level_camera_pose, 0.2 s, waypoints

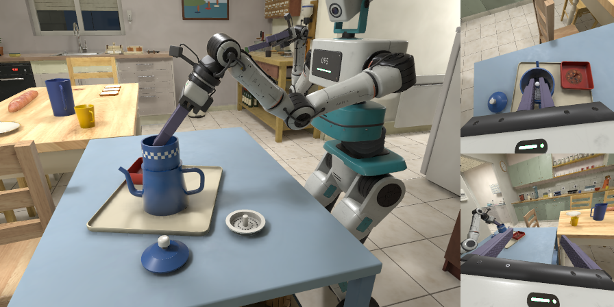R 130 52 1414, -81 19 -55, -48 31 82, 128. L -169 244 673, -60 80 -7, -11 0 99, 13. Camera 1254, 0 38 93, 100 0 0
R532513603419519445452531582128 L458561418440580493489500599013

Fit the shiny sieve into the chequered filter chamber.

R533513603 L458564418440580493489500599000
